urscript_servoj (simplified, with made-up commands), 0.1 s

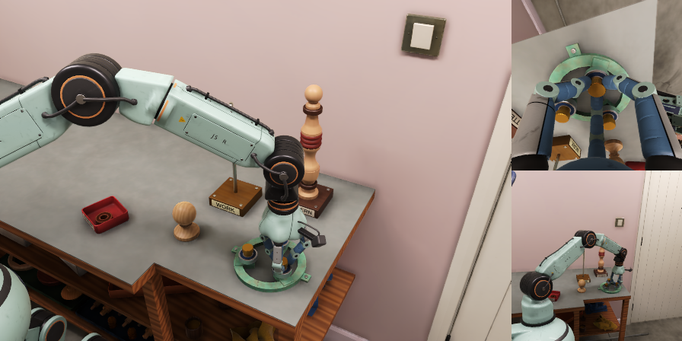R joints 62 52 63 11 60 161, 282 -569 778, 0 0 -100, -66 75 0, 17, tips 0 -16 146, 15 8 146, -14 8 146. Torso joints 159. Base. Camera -357 -837 1496, 73 37 -57, 44 -90 -2
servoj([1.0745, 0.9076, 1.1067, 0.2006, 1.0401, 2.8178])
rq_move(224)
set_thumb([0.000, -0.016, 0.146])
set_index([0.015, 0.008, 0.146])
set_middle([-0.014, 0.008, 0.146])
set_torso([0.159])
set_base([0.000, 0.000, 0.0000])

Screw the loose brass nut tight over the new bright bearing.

servoj([1.0743, 0.9059, 1.1071, 0.1992, 1.0407, 2.9768])
rq_move(251)
set_thumb([0.000, 0.003, 0.135])
set_index([-0.010, -0.006, 0.129])
set_middle([0.009, -0.006, 0.130])
set_base([0.000, 0.000, 0.0001])
